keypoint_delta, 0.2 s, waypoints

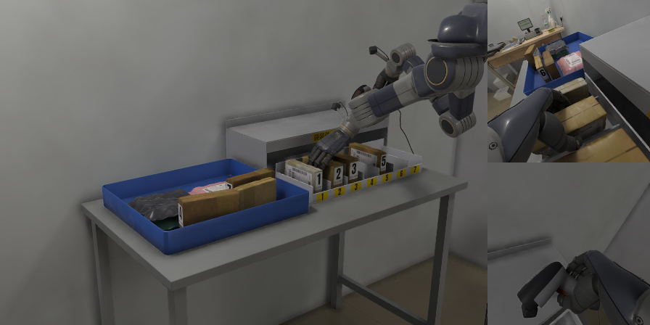R 500 399 2104, -40 90 17, 30 -4 95, 37, tips 15 17 124, 21 69 125, 4 70 125, -13 69 122, -28 67 109. L 257 574 1783, -20 94 27, 81 1 58, 62, tips 15 -8 125, 21 -86 125, 4 -86 125, -12 -86 121, -27 -88 109. Base. Camera 1461, 0 30 95, 100 1 0

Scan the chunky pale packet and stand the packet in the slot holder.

R500500500504498514496500486t501530492i500485495m500492497r500495499l500500500 L498477499498499498505500505t500496500i500505500m500504500r500504500l500504500 B500500500
